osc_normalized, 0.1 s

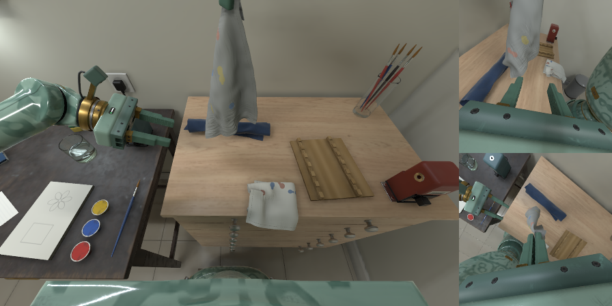R 478 -1 1216, 16 11 -98, 74 -67 4, 2. L 438 145 988, 4 -91 -41, -100 -4 0, 49. Base. Head 0 55. Camera 172 0 1281, 57 0 -82, 0 -100 0

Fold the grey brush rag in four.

[0.005, -0.005, -0.004, 0.029, 0.012, -0.113, 0.94, -0.004, -0.008, 0.001, -0.007, -0.006, 0.014, 0.12, 0.000, 0.000, 0.000, 0.000, 0.000]
